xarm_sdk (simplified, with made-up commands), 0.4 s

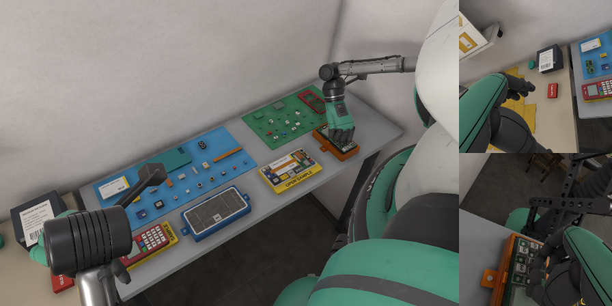R 250 -457 31, 0 0 -100, -77 64 0, 0, tips 17 40 106, 20 52 107, 7 43 68, -9 40 60, -21 40 54. L 415 274 340, 0 0 -100, -100 0 0, 96, tips 15 12 123, 21 -106 124, 4 -106 125, -12 -107 122, -28 -104 102. Base. Camera 116 328 812, 39 -53 -75, -83 -55 -3
right.set_servo_cartesian([250.2, -457.1, 30.8, -179.8, 0.1, -129.6])
right.set_gripper_position(0)
right.move_thumb(17.4, 39.5, 105.7)
right.move_index(19.6, 51.5, 107.1)
right.move_middle(6.7, 43.4, 67.8)
right.move_ring(-9.4, 40.0, 59.9)
right.move_little(-21.4, 39.9, 54.2)
left.set_servo_cartesian([415.3, 273.6, 339.7, 179.9, 0.0, -90.0])
left.set_gripper_position(850)
left.move_thumb(15.1, 12.0, 123.1)
left.move_index(21.1, -105.7, 124.2)
left.move_middle(4.0, -106.2, 125.3)
left.move_ring(-12.5, -106.9, 121.5)
left.move_little(-28.1, -104.4, 102.2)
base.move(0.0, 0.0, 0.0)

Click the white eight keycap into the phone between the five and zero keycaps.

right.set_servo_cartesian([277.7, -451.7, 42.7, -179.9, 0.3, -157.7])
right.set_gripper_position(25)
right.move_thumb(17.4, 34.2, 106.1)
right.move_index(17.9, 60.5, 107.3)
right.move_middle(6.6, 43.0, 72.9)
right.move_ring(-9.4, 39.6, 64.5)
right.move_little(-21.3, 39.0, 57.0)
left.set_servo_cartesian([414.9, 273.7, 340.4, 180.0, 0.0, -90.0])
base.move(0.0, -0.1, 0.0)
